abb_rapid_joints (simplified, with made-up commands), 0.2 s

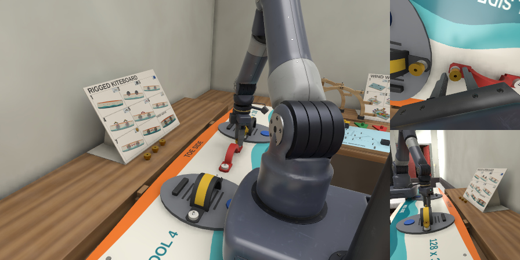R joints 61 48 95 0 38 90, 270 -375 46, 0 0 -100, -49 87 0, 38. Torso joints 594. Base. Camera 83 482 477, 37 -83 -42, -91 -42 3
MoveAbsJ [60.8,47.9,94.8,-0.1,37.5,89.7], v10, fine, tool0;
g_MoveTo 38.1;
Set_torso [594.0];
Set_base [0.0,0.0,0.0];

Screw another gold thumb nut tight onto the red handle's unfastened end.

MoveAbsJ [60.2,46.6,94.9,-0.1,38.7,89.3], v50, fine, tool0;
Set_base [0.0,0.1,0.0];
